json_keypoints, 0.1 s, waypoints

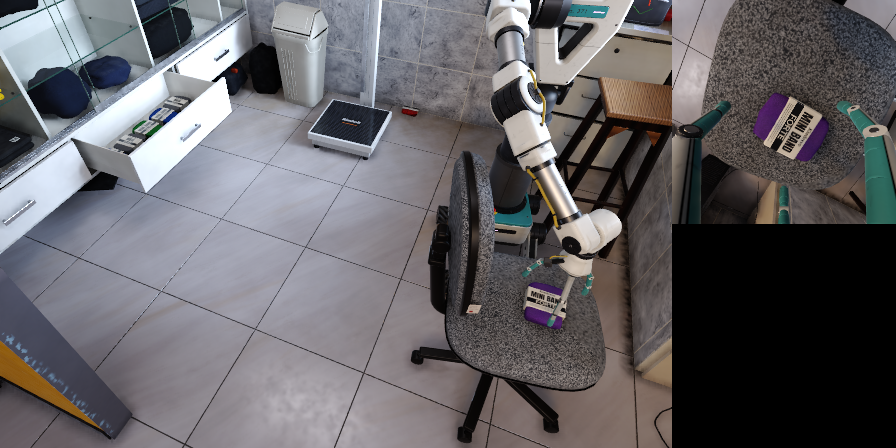R 615 41 590, 0 0 -100, -97 23 0, 175, tips 0 -96 200, 83 48 200, -83 48 200. Base. Camera 1411 -461 1650, -67 -12 -73, -17 99 0
{"arm": {"points": [614.7, 40.7, 709.9, 709.5, 18.0, 589.9, 519.9, 63.1, 589.8], "thumb": [0.0, -96.1, 199.6], "index": [83.2, 47.9, 199.6], "middle": [-83.1, 48.0, 199.6]}, "base": [0.0, 0.0, 0.000]}

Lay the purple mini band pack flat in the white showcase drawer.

{"arm": {"points": [614.3, 40.8, 697.2, 706.2, 18.5, 576.9, 521.7, 63.0, 577.5], "thumb": [0.0, -89.2, 199.6], "index": [76.7, 44.5, 199.6], "middle": [-76.7, 44.5, 199.6]}}
